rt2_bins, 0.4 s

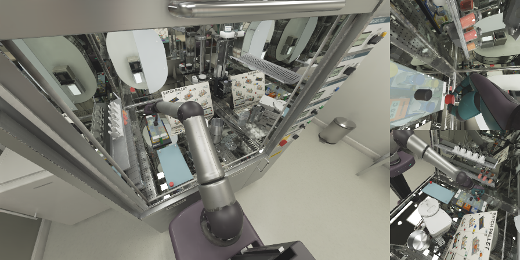R 850 84 163, 58 -26 -77, 50 86 8, 10, tips 15 28 124, 16 60 125, 6 45 63, -10 43 56, -22 42 50. Base. Camera 17 119 785, 63 -29 -72, -42 -91 0

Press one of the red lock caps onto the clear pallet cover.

0 167 131 106 127 127 102 255 128 128 128 128 128 128 128 128 128 128 128 128 128 128 128 128 128 128
